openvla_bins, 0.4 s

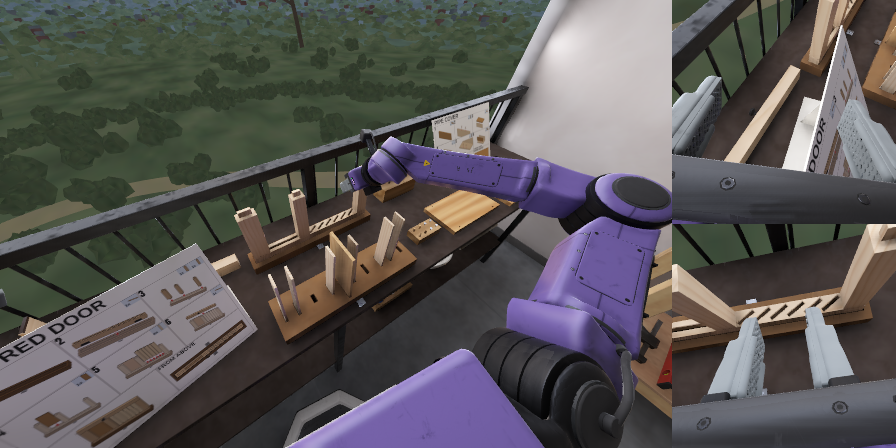R 43 -114 647, -36 6 93, 85 -39 35, 35. L -538 84 336, 43 -22 88, 82 51 -27, 94. Base. Camera 1482, 0 -68 -73

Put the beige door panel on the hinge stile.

106 182 88 125 128 126 82 128 128 128 128 128 128 255 128 128 128
